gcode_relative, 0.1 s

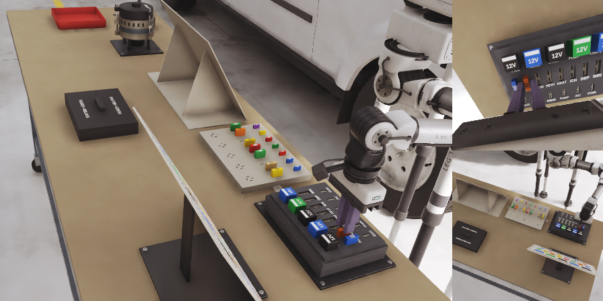R 623 322 60, 0 0 -100, 0 -100 0, 14. Base. Camera 1222 896 687, -40 -75 -52, -90 42 9

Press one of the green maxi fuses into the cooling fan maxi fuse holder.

G91 G1 X0.1 Y-18.7 Z2.2 A0.1 B-0.1 C0.1 S13.9
